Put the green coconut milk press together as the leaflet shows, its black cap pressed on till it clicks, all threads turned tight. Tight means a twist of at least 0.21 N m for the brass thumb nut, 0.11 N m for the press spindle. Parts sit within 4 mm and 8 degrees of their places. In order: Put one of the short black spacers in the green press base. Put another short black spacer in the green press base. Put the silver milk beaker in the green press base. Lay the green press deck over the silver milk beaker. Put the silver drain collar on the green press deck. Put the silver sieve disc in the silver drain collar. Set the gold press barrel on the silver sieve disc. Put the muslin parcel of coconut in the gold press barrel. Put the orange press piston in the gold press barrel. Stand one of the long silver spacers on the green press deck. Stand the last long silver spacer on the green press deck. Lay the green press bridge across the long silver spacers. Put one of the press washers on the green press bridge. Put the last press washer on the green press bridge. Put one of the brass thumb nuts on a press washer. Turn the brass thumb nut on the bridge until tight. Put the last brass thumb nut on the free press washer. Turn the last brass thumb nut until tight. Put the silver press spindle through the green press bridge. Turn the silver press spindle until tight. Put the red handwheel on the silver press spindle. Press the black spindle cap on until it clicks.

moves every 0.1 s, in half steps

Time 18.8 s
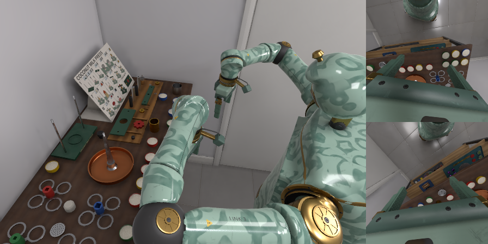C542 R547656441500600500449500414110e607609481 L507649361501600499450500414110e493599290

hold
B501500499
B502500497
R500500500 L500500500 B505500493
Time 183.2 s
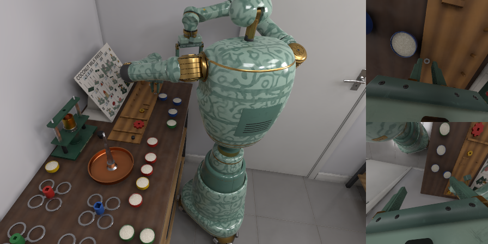C542 R513648532500600500403500474110e583586550 L465718557500600498402501520024e443645492

L498524499
L501516498
L501506498
hold
L500502500
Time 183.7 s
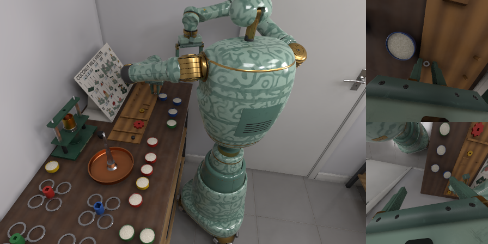C542 R513648532500600500403500474110e583586550 L465722557500600499402500520024e444647492

hold
L500502500501500498476
hold
L503502500
hold
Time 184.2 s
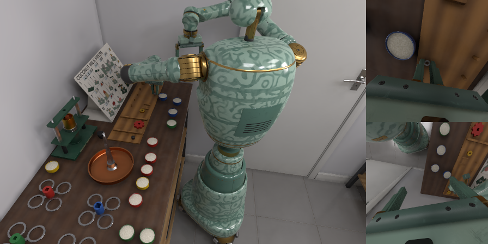C542 R513648532500600500403500474110e583586550 L465722557501600499402501520015e444647491

hold
hold
L500490497
L495476491
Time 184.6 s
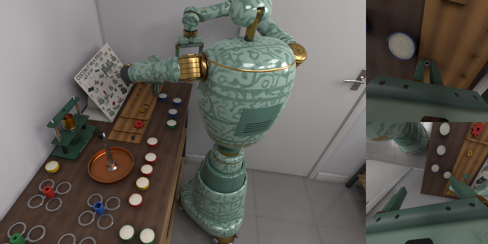C542 R513648532500600500403500474110e583586550 L465720557501600499402501520014e443646491

L484456478
L474444462
L458442443
L447448428
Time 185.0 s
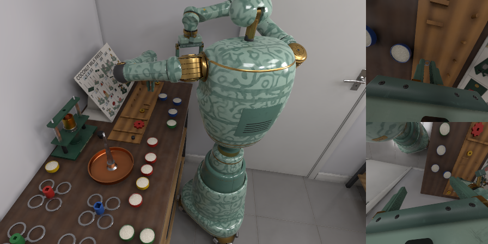C542 R513648532500600500403500474110e583586550 L458709548501600500402501520014e438640482

L440456421
L436462416
L436464413
L436464413
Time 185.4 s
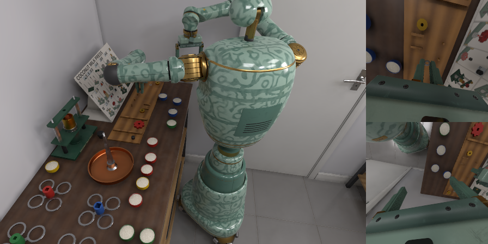C542 R513648532500600500403500474110e583586550 L444701530501600500402501520014e434630463

L436466413
L436466416
L436464416
L435464414
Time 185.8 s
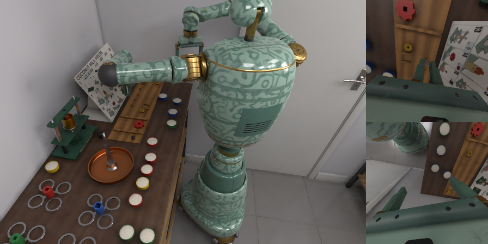C542 R513648532500600500403500474110e583586550 L432695514501600500402501520014e435620445

L435466414
L438466414
L438466414e528472438
L436466416
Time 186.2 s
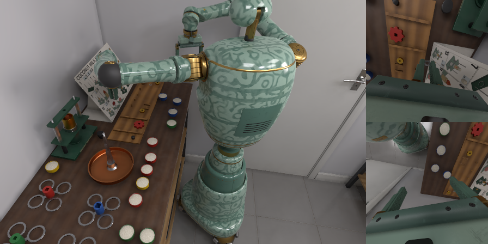C542 R513648532500600500403500474110e583586550 L417686494501600500402501520014e441612430

L436466416
L435466414
L435464414
L436464416e519492472
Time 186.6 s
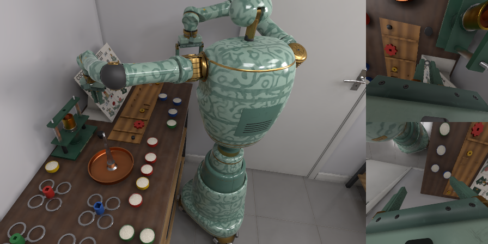C542 R513648532500600500403500474110e583586550 L403679475502600500402502520014e446607422

L436466416e516500477
L435466414
L436466416
L436466416
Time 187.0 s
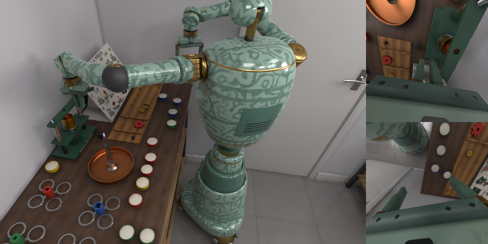C542 R513648532500600500403500474110e583586550 L391673460502600500402502520014e448607418

L435468414
L436468416
L440472421
L447476431
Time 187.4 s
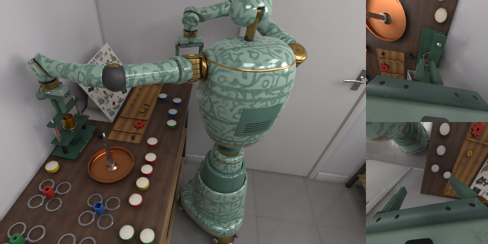C542 R513648532500600500403500474110e583586550 L376665440502600500402502520014e446609422

L461482449
L474490468
L487494485
L496498495499500502500
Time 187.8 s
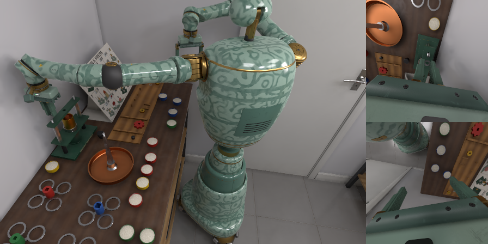C542 R513648532500600500403500474110e583586550 L371663434501600500402501520014e442611427

hold
hold
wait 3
L500500497
L499504492
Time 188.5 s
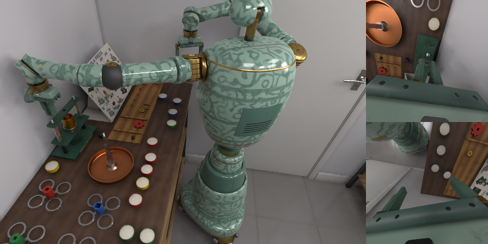C542 R513648532500600500403500474110e583586550 L371664434501600500402501520014e442611427

L499508489
L499512489
L498512493
L500512497
